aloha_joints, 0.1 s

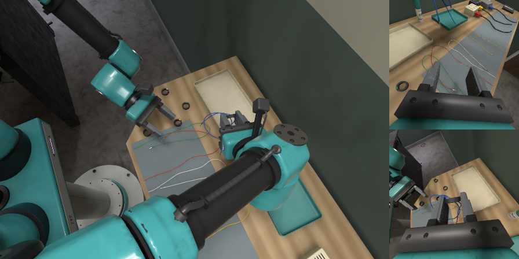R joints 2 38 77 47 62 81, 702 -180 206, 19 86 -48, 96 -26 -8, 28. L joints -12 41 115 118 34 16, 556 -68 105, 46 -79 -41, -86 -51 2, 56. Camera 528 -335 686, 16 34 -93, 89 -45 -1
[-0.211, 0.713, 2.013, 2.060, 0.588, 0.283, 0.59, 0.044, 0.661, 1.352, 0.825, 1.089, 1.406, 0.30]

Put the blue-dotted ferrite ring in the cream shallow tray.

[-0.184, 0.673, 2.074, 2.244, 0.497, 0.156, 0.59, -0.033, 0.735, 1.253, 0.652, 0.958, 1.622, 0.00]
